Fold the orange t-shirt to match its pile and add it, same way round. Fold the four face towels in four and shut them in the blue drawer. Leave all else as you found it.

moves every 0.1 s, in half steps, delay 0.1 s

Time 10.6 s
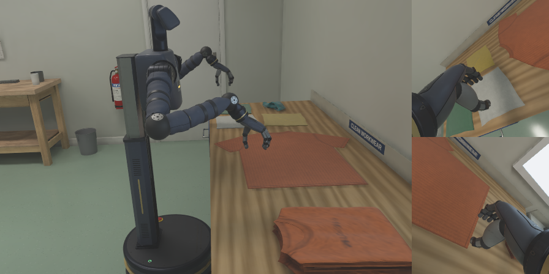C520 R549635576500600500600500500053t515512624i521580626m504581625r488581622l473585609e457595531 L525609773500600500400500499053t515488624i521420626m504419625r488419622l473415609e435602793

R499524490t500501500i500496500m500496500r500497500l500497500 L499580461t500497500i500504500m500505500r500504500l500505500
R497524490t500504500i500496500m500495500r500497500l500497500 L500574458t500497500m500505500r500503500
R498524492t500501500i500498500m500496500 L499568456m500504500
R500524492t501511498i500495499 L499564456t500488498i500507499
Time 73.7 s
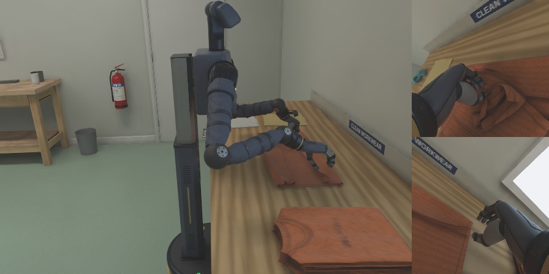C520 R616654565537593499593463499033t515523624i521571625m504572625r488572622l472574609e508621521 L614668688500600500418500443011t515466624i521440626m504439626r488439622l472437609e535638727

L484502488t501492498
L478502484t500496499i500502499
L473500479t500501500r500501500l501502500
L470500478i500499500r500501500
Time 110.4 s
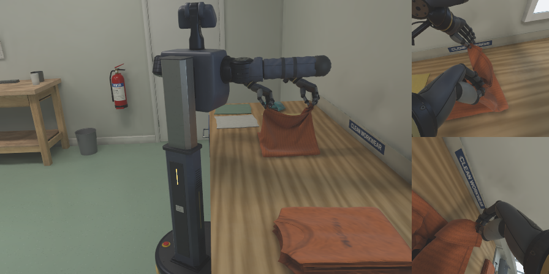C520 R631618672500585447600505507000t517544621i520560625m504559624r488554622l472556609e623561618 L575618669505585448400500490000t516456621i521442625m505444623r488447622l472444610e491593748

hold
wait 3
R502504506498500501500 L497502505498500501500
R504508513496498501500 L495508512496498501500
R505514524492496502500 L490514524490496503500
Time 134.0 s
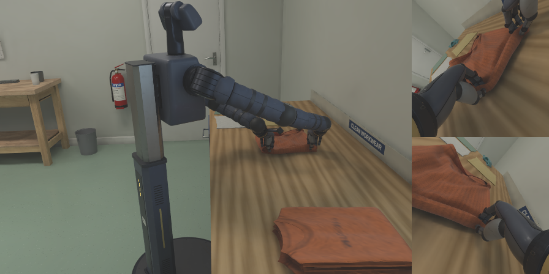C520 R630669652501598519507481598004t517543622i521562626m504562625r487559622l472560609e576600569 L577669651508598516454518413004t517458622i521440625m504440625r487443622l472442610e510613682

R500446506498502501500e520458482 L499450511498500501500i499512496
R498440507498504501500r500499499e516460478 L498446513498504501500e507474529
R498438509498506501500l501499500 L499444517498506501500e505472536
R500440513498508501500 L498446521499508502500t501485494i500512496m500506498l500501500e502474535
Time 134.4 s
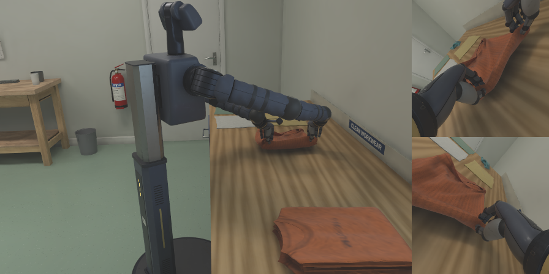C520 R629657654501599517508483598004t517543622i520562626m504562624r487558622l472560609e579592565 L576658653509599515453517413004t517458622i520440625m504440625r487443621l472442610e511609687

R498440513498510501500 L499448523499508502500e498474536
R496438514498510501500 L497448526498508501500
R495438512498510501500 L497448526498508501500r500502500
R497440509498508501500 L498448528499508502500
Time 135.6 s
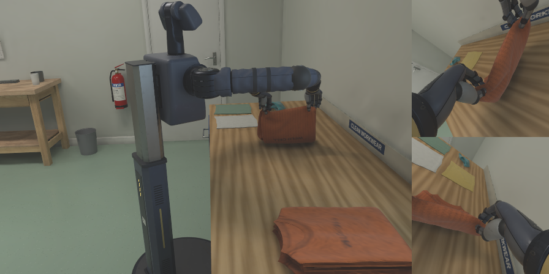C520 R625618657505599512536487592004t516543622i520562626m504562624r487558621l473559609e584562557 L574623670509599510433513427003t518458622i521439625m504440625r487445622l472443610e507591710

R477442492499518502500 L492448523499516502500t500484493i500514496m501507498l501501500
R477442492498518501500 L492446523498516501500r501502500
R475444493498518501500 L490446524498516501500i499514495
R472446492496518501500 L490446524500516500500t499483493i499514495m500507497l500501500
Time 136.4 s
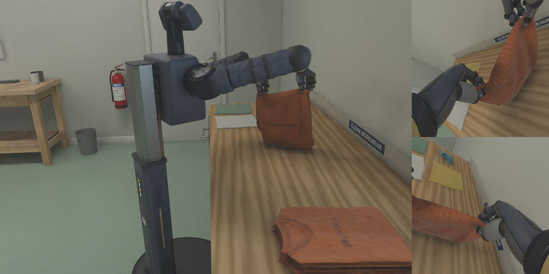C520 R614595653506599508559490580004t515543622i520562626m504562624r487558621l473559609e581543550 L571600679508599506417510445003t519459623i522440626m504441625r488446622l473445610e498578723

R459454487498516501500 L480444518500520500500
R456456486498516501500 L476446518500520500500r500501499
R456456486500518500500 L473446514498522501500
R456458484501518502500 L471446513499522502500
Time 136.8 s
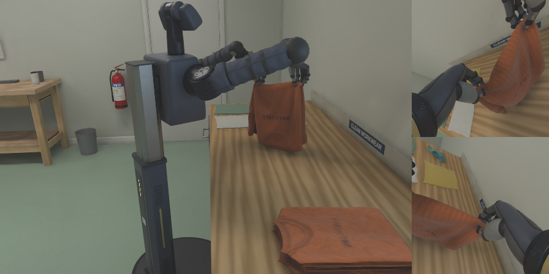C520 R605585649507600507569490572004t515543622i521562626m504562624r487558621l473559609e579537548 L566589683509599504410510459003t519458623i521440626m504442625r488447622l473446610e492573728

R456460484499516502500 L472448512501520502500r500501500
R455462482498516501500e484464496 L474450510500520500500
R455464482498518501500 L475456506500520500500
R453464483498520501500 L476458503501520502500i499515495
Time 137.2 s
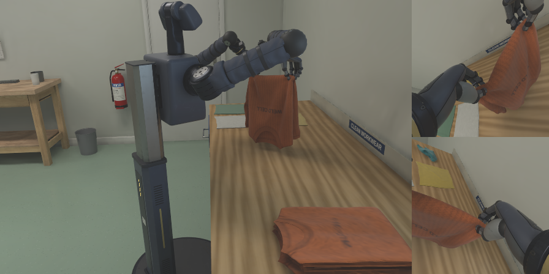C520 R596577646507600506578490562004t515543622i521562626m504562624r487558621l473559609e576530546 L560578685509600503404509473003t519458623i521440626m504442625r488447622l473446610e486569732

R452466481498518501500 L479462500499520502500
R454468480500518500500 L482466501498520501500
R456472480501518502500 L483470499500520500500
R461476482499516502500e482470501 L485474498500518500500
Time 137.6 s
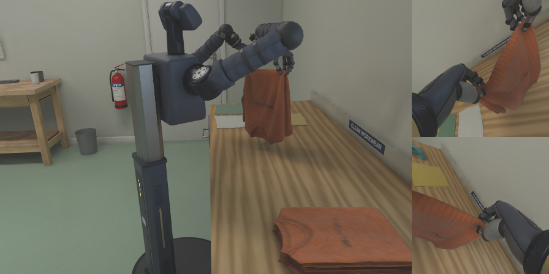C520 R586570641508600505586490550004t515543622i521562626m504562624r487558621l473559609e572524546 L556570685509600501401509488003t520458623i521440626m504442625r488447622l473446610e482566734

R471484486498512501500 L489482499500512500500
R481490491 L494490500500508500500
R491496497500502500500 L498496501
R499498498500502500500
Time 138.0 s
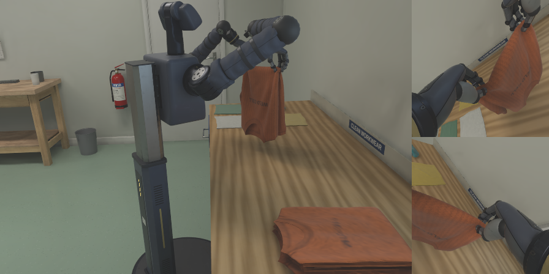C520 R580566639508600504589491544004t515543622i521562625m504562624r487558621l473559609e569519545 L553566685509600500400509497002t520458623i521440626m504442625r488447622l473446610e481565735

L500500500
hold
hold
hold
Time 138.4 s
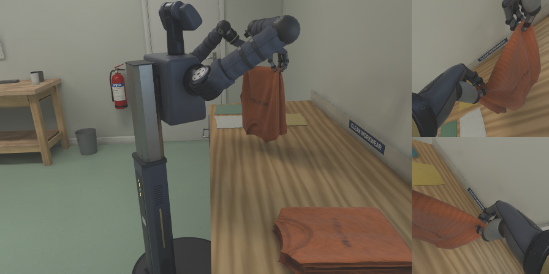C520 R580566638508600504590491543004t515543622i521562625m504562624r487558621l473559609e569519546 L553566685509600500400509497002t520458623i521440626m504442625r488447622l473446610e480565735

hold
hold
hold
hold
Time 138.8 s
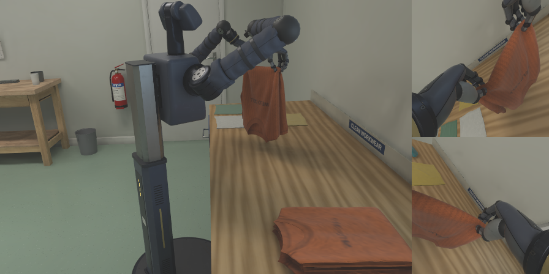C520 R580566638508600504590491543004t515543622i521562625m504562624r487558621l473559609e569519546 L553566685509600500400509497002t520458623i521440626m504442625r488447622l473446610e480565735

hold
hold
hold
hold
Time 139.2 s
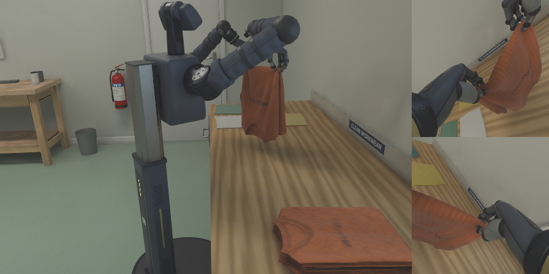C520 R580566638508600504590491543004t515543622i521562625m504562624r487558621l473559609e569519546 L553566685509600500400509497002t520458623i521440626m504442625r488447622l473446610e480565735

hold
hold
hold
hold
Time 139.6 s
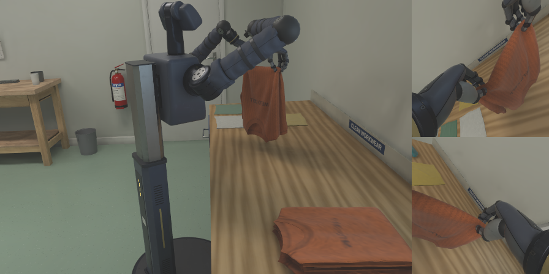C520 R580566638508600504590491543004t515543622i521562625m504562624r487558621l473559609e569519546 L553566685509600500400509497002t520458623i521440626m504442625r488447622l473446610e480565735

hold
hold
hold
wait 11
B500500505
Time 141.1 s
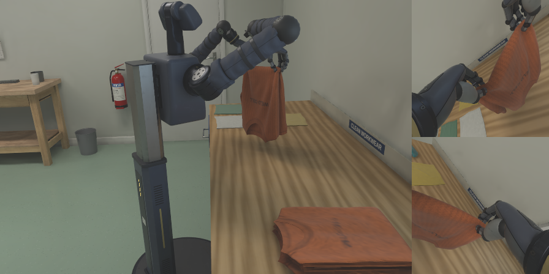C520 R580566638508600504590491543004t515543622i521562625m504562624r487558621l473559609e569519546 L553566685509600500400509497002t520458623i521440626m504442625r488447622l473446610e480565735

B500500514
B500500524
R497498505 B500500533
B500500541
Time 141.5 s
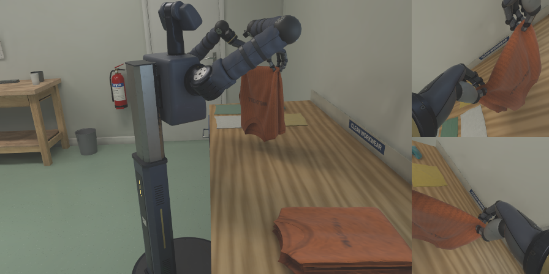C520 R579566643508600504588491547004t515543622i521562625m504562624r487558621l473559609e571519550 L550566688509600501401509493002t520459623i521440626m504442625r488447622l473446610e476565736

L497500503 B500500548
R498500501 B500500555
B500500562
B500500567
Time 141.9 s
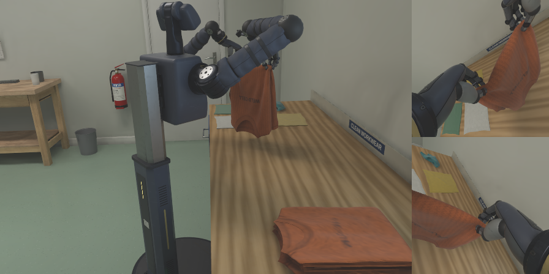C520 R572566660507600505580491559004t515543622i521562625m504562624r487558621l473559609e578519567 L537566701508600502403509479003t519459623i521440626m504442625r488447622l473446610e456565737

Lm501507497 B500500572
L496498501 B500500576
R498498501 B500500579
B500500580
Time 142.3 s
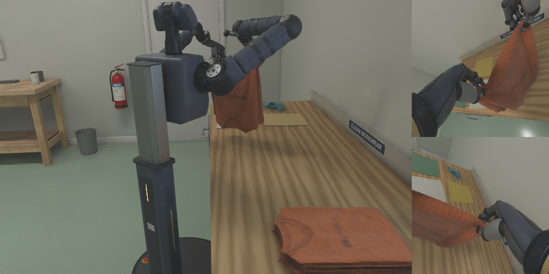C520 R556566683506600507566491575004t516543622i520562625m504562624r487558621l473559609e582519593 L514566715508600504409509459003t519459623i521440626m504442625r488447622l473446610e427565733

B500500581
B500500582
B500500581
B500500578
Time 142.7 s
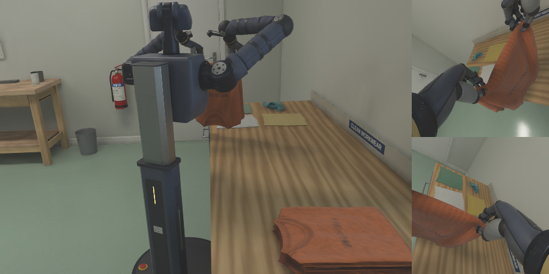C520 R534566704504600508546491589004t516543622i520562625m504562624r487558621l473559609e581519624 L484566725507600505422509438003t518459623i521440626m504442625r488447622l473446610e396565721

B500500575
Lr500501500 B500500572
B500500567
B500500561
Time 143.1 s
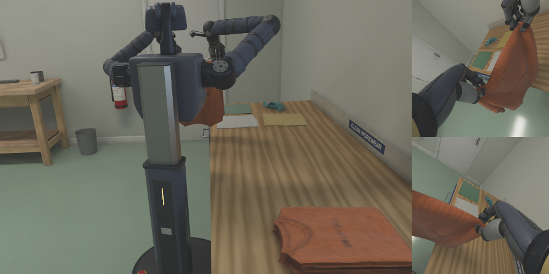C520 R508566719502600509524491597004t517543622i520562625m504562624r487558621l473559609e572519651 L455566728505600507439509422003t518459623i521440626m504442625r488447622l473446610e370565703

R501500498 L502500499 B500500554
Lt500481492 B500500547
L504498499 B500500539
B500500531
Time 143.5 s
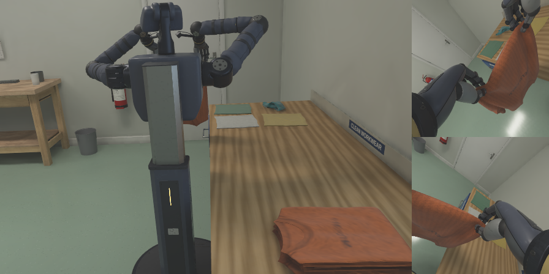C520 R487566725501600509507491599004t517543622i520562626m504562624r487558621l473559609e563519669 L434566725504600508453509412003t517459623i521440626m504442626r487447622l473446610e354565687

R504498499 B500500522
L502500499l500501500 B500500513
L504500499 B499500505
R504500499 B494500501
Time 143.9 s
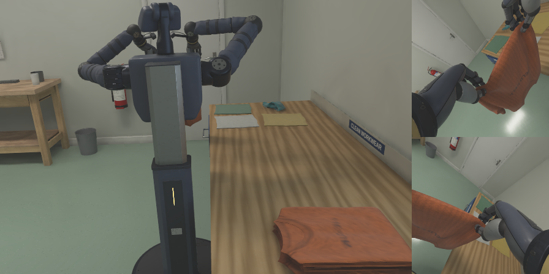C520 R479566727500600509500491600004t518543622i520562626m504562624r487558621l473559609e558519677 L425566723504600508459509409003t517459623i521440626m504442626r487447622l473446610e349565679

B485500500
B475500500
B465500500
B456500500
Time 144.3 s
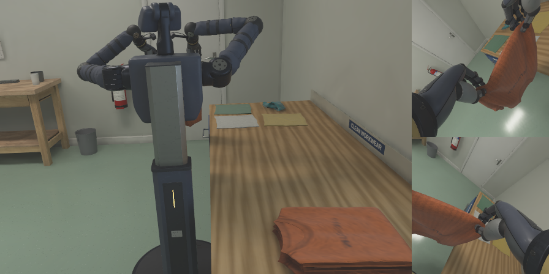C520 R479567722500600508500492600004t518543622i520562626m504562624r487558621l473559609e558519671 L426567718503600507459508409003t517459623i521440626m504442626r487447622l473446610e349565673

B449500500
B443500500
B438500501
B435500501
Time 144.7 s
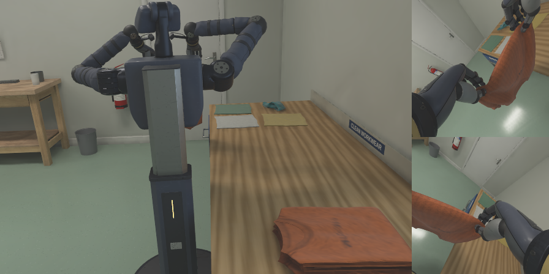C520 R480567699500600509500491600004t518543622i520562626m504561624r487558621l473559609e559519649 L427566696503600508459509409003t517459623i521440626m504442626r487447622l473447610e350565651

B433500501
B432500501
B433500501
B437500501
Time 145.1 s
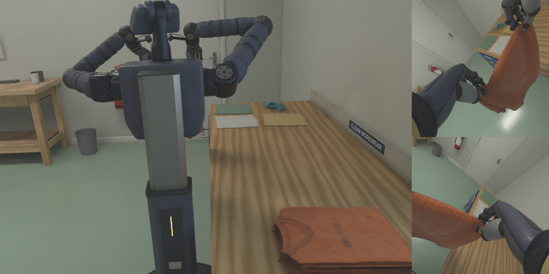C520 R482566670500600509500491600004t518543622i520562626m504561624r487558621l473559609e561519620 L428566666503600508460509409003t517459623i521440626m504442626r487447622l473447610e352565622

B442500501
B447500501
B454500500
B462500500
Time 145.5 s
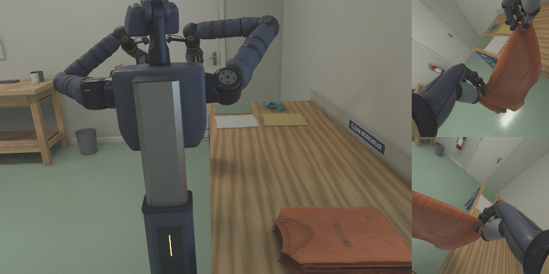C520 R483566644500600509499491600003t518543622i520562626m504561624r487558621l473559609e562519595 L430566640503600508460509409003t517459623i521440626m504442626r487447622l473447610e353565596

B472500500
L500502506 B482500500
B492500500
B498500498
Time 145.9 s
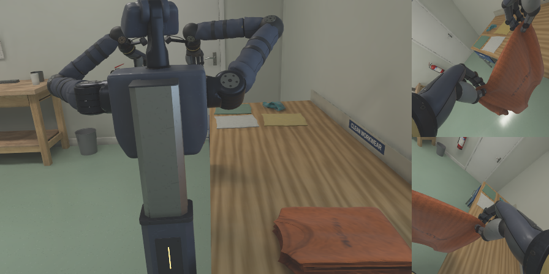C520 R484566630500600509499491600003t518543622i520562626m504561624r487558621l473559609e563519582 L431566626503600508460509409003t517459623i521440626m504442626r487447622l473447610e354565583

B500500493
B500500487
B500500480
B500500474
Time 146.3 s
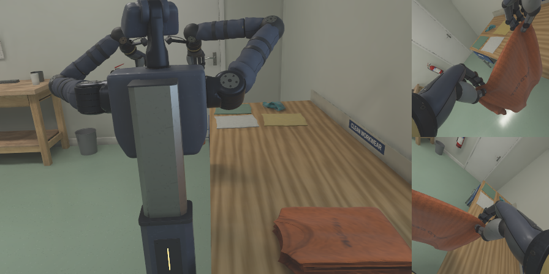C520 R486567631500600509501491600003t518543622i520562626m504561624r487558621l473559609e565519579 L432567628504600508458509409003t517459623i521440626m504442626r487447622l473447610e355565584

L504498499 B500500469
B500500464
B500500459
B500500454
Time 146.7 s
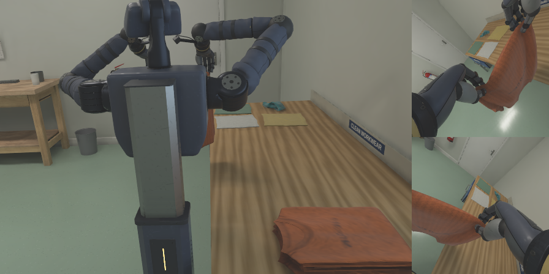C520 R498566628501600509510491599004t518543622i520562626m504561624r487558621l473559609e571519570 L444566630504600508450509414003t517459623i521440626m504442626r487447622l473447610e363565594

R503498497 B500500449
B500500444
B500500440
L502500499 B500500436
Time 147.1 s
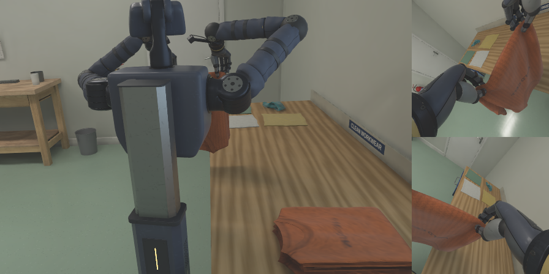C520 R516566621502600509525491596004t517543622i520562626m504562624r487558621l473559609e580519553 L463566631505600507438509422003t517459623i521440626m504442626r487447622l473447610e378565609

B500500432
B500500429
B500500426
B500500423
